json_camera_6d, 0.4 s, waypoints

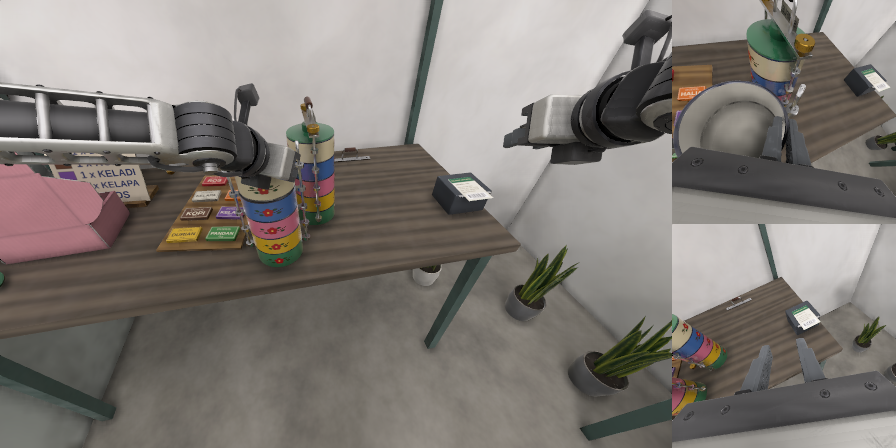R 294 -129 393, 7 -12 99, 100 6 -7, 34. L -92 -103 495, 28 -1 96, 93 25 -27, 7. Base. Head -5 42. Camera 503, 0 -74 -67
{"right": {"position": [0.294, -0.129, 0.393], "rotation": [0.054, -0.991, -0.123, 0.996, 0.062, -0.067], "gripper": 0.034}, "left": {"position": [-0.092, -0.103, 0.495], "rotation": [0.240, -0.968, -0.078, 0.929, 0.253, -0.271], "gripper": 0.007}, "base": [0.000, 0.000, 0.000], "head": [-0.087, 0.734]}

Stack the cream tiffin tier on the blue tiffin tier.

{"right": {"position": [0.294, -0.129, 0.393], "rotation": [0.054, -0.991, -0.123, 0.996, 0.062, -0.067], "gripper": 0.034}, "left": {"position": [-0.092, -0.101, 0.496], "rotation": [0.242, -0.967, -0.080, 0.929, 0.255, -0.269], "gripper": 0.000}, "base": [0.000, 0.000, 0.000], "head": [-0.087, 0.734]}
